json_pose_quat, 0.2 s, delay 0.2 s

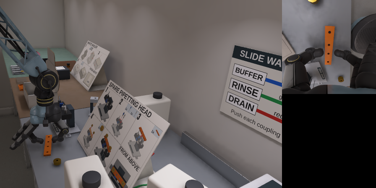R 630 -152 19, -1 0 -100, -100 9 1, 30, tips 0 -28 158, 30 122 159, 0 26 160, -30 125 157. Camera 636 -1048 592, 38 85 -37, 92 -37 8
{"arm": {"position": [0.630, -0.152, 0.019], "rotation": [0.002, 0.676, -0.737, -0.004], "gripper": 0.030, "thumb": [0.000, -0.028, 0.158], "index": [0.030, 0.122, 0.159], "middle": [0.000, 0.026, 0.160], "ring": [-0.030, 0.125, 0.157]}}

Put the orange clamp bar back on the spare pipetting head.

{"arm": {"position": [0.630, -0.152, 0.009], "rotation": [0.002, 0.676, -0.737, -0.003], "thumb": [0.000, -0.028, 0.157], "index": [0.030, 0.126, 0.156], "middle": [0.000, 0.025, 0.160], "ring": [-0.030, 0.124, 0.156]}}
